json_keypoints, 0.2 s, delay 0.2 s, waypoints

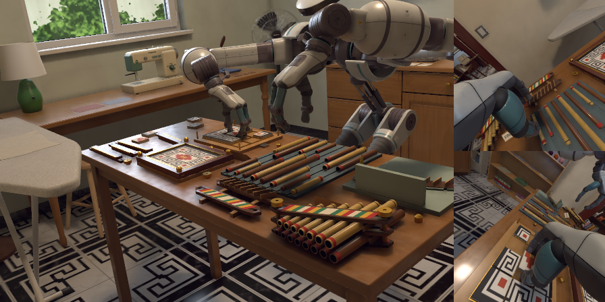R 684 44 836, 0 0 -100, -11 99 0, 46, tips 21 25 153, 30 91 154, 6 91 154. L 816 507 977, 0 0 -100, -100 -1 0, 58, tips 22 -19 153, 30 -97 155, 6 -97 155. Base. Camera 1543 1336 1265, -50 -81 -31, -82 56 -10
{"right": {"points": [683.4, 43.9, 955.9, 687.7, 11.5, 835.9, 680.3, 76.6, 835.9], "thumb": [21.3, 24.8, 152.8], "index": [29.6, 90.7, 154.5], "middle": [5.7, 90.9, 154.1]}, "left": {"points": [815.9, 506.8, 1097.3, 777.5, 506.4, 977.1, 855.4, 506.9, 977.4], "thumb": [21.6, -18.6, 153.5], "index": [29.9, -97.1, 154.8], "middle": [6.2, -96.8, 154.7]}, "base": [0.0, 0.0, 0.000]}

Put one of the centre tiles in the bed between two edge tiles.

{"right": {"points": [683.2, 44.1, 956.1, 688.2, 10.1, 836.1, 679.8, 78.2, 836.0], "thumb": [21.3, 22.7, 153.1], "index": [29.6, 91.7, 154.5], "middle": [5.7, 91.9, 154.1]}, "left": {"points": [815.6, 507.2, 1097.1, 777.7, 506.3, 976.8, 855.4, 507.0, 977.4], "thumb": [21.5, -18.9, 153.4], "index": [30.0, -96.9, 154.8], "middle": [6.2, -96.6, 154.8]}, "base": [-0.1, -0.4, 0.000]}
